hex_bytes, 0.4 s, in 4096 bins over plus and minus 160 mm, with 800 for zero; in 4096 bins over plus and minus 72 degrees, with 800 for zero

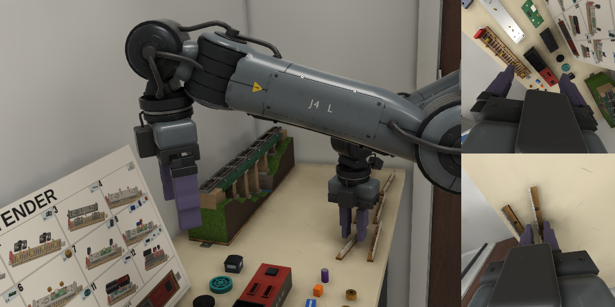R 221 487 875, 0 100 0, -81 0 59, 24. L -92 251 570, 0 100 0, -31 0 95, 94. Base. Camera 516, -3 31 95, 100 9 0

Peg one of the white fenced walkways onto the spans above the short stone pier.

801804838800800800FFF800800800800800800000800800800
